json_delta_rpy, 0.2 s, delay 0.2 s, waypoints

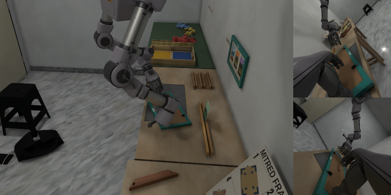R 141 -122 71, 43 35 -83, 10 90 43, 70, tips 15 4 124, 24 89 125, 5 90 125, -15 90 122, -37 89 109. L 213 146 61, 20 -24 -95, 16 96 -21, 71, tips 16 -4 124, 24 -90 125, 5 -89 125, -15 -89 122, -36 -86 110. Base. Camera -372 -1070 849, 34 78 -53, 92 -40 0

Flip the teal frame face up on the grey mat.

{"right": {"position": {"x": -7.6, "y": -18.4, "z": -19.9}, "rotation": {"roll": -1.9, "pitch": -7.5, "yaw": 2.8}, "thumb": {"thumb_x": -0.2, "thumb_y": 0.7, "thumb_z": 0.1}, "index": {"index_x": 0.2, "index_y": 0.8, "index_z": 0.3}, "middle": {"middle_x": 0.0, "middle_y": -0.8, "middle_z": 0.0}, "ring": {"ring_x": 0.1, "ring_y": 0.2, "ring_z": 0.0}, "little": {"little_x": -0.5, "little_y": 1.0, "little_z": -0.5}}, "left": {"position": {"x": -33.6, "y": 20.1, "z": -3.8}, "rotation": {"roll": -15.3, "pitch": -12.8, "yaw": 0.3}, "grip": 0.74, "thumb": {"thumb_x": -0.1, "thumb_y": 0.1, "thumb_z": -0.1}, "index": {"index_x": 0.0, "index_y": 0.8, "index_z": 0.0}, "middle": {"middle_x": 0.0, "middle_y": 0.2, "middle_z": -0.2}, "ring": {"ring_x": -0.1, "ring_y": 0.1, "ring_z": 0.0}, "little": {"little_x": -1.1, "little_y": -3.6, "little_z": -1.3}}, "base": {"forward": -0.1, "left": -0.1, "turn_left": 0.0}}
